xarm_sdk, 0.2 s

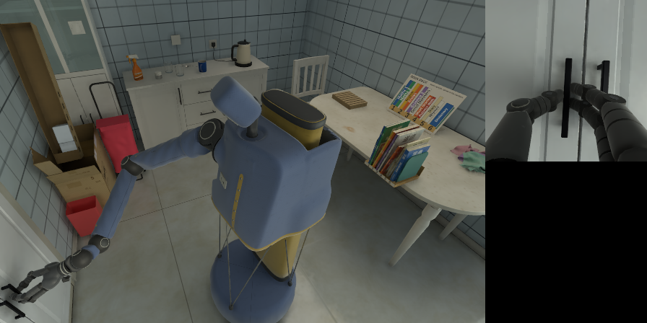R 1004 -287 650, 95 -16 -27, 16 99 0, 5, tips 0 -14 176, 15 15 177, -15 14 178. Base. Camera 528 607 1754, -44 -63 -64, -82 57 1
arm.set_servo_cartesian([1004.5, -286.7, 650.3, 179.6, 74.5, 170.2])
arm.set_gripper_position(30)
arm.move_thumb(0.0, -13.6, 176.1)
arm.move_index(15.2, 14.8, 177.4)
arm.move_middle(-15.2, 13.6, 178.2)
base.move(0.0, 0.0, 0.0)

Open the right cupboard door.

arm.set_servo_cartesian([963.5, -285.1, 650.3, 179.5, 74.4, 173.1])
arm.set_gripper_position(0)
arm.move_thumb(0.0, 7.2, 166.2)
arm.move_index(15.2, -0.8, 170.8)
arm.move_middle(-15.2, -4.1, 170.9)
base.move(-0.1, -0.1, 0.0)
